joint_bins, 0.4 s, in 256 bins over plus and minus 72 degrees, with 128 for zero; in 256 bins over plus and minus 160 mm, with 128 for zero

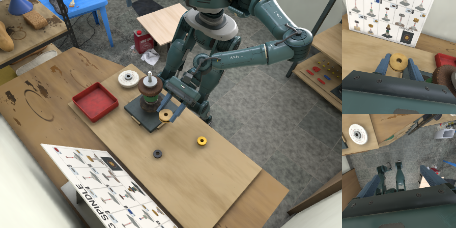R joints 121 51 -95 116 -64 98 -114, 368 -194 261, 0 0 -100, 0 -100 0, 110. L joints 97 60 -110 109 27 -47 -99, 606 280 141, 86 -1 -50, -1 -100 0, 47. Torso joints 392. Base. Camera 975 597 857, -44 -35 -83, -66 75 3

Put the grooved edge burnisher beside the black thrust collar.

129 128 128 127 129 129 128 255 114 125 123 113 106 139 147 88 125 128 128 128
